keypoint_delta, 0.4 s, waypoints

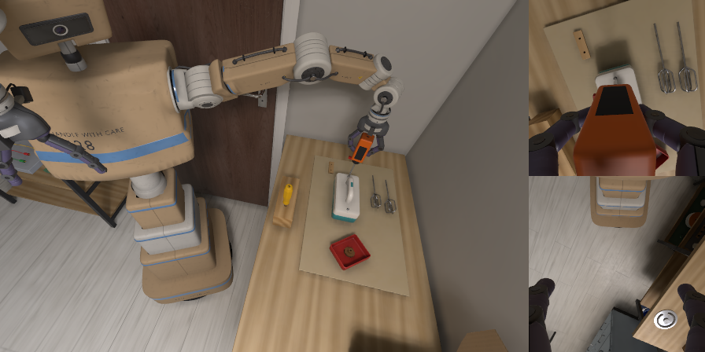R -385 368 288, 0 100 0, 98 0 22, 126, tips 0 -74 146, 0 74 147. L 364 608 602, 2 100 1, 89 -2 -45, 35, tips 0 25 145, 0 -27 145. Base. Camera 838, 2 78 62, 100 -3 0

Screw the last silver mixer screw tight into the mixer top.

R501500500 L499511502486500507512499493t500477492i500534486 B500500500
